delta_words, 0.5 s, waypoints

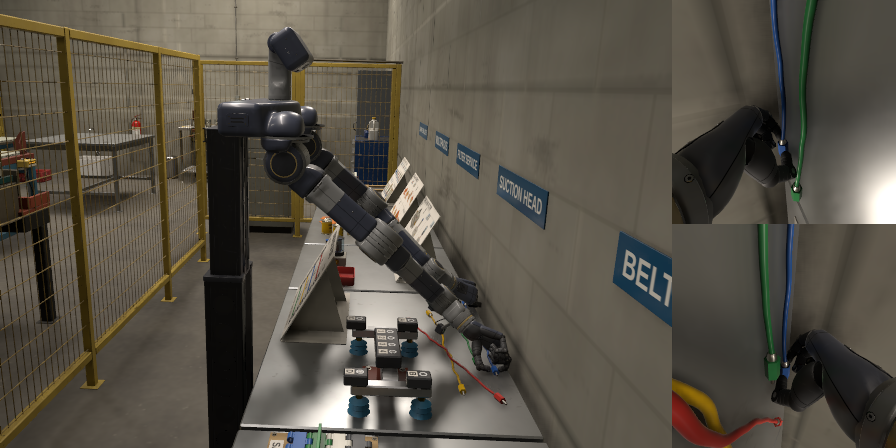R 434 716 1349, 10 63 -77, 97 9 21, 11, tips 17 29 106, 17 66 107, 6 44 74, -10 40 66, -22 39 60. L 459 716 1832, 19 63 75, -94 -9 31, 11, tips 17 -29 106, 17 -66 108, 6 -43 74, -10 -40 66, -22 -39 60. Base. Camera 1569, 1 23 97, 100 -2 0

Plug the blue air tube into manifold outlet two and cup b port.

R left 1 down 1 tipaway 0 close 7t500504500i500494500m500500500r499500500l501500500 L left 1 down 1 away 1 tipaway 0 close 8t500497500i501508499m499500500r500500500l500500500 B500500500
